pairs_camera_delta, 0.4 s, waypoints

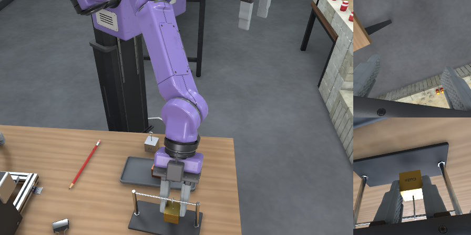R -7 191 657, -11 97 23, 98 15 -16, 32. L 210 -272 837, 0 76 65, 63 -51 59, 94. Camera 629, 0 -76 -65

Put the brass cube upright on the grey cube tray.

R: position x=+1 y=-4 z=-2 rotation rx=+0.2 ry=-0.4 rz=-0.5 grip=-32 | L: position x=+0 y=+0 z=+0
